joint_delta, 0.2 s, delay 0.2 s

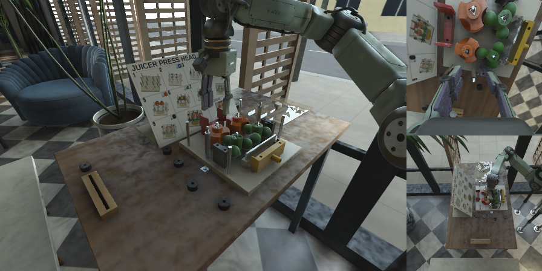R joints 44 109 -72 109 -66 100 -31, 643 107 186, 0 0 -100, -98 -19 0, 51. Torso joints 611. Base. Camera 273 478 422, 64 -55 -54, -66 -75 -1

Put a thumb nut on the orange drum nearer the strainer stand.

R352456451415425495242500
